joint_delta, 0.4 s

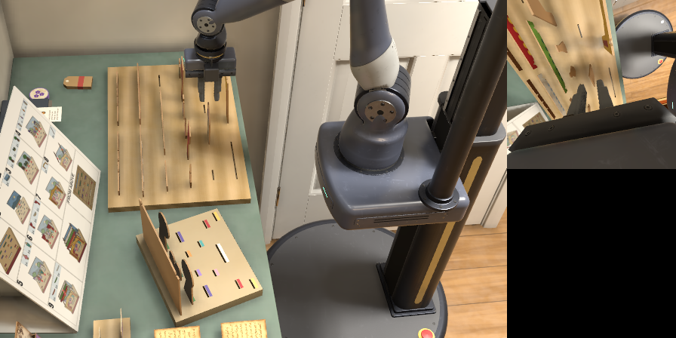R joints 20 24 100 0 55 -110, 420 -131 158, 0 0 -100, -100 1 0, 22. Torso joints 498. Base. Camera 561 1104 1283, -14 -66 -74, -99 14 6

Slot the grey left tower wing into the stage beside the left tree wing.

R497505502498493504500 B500500500
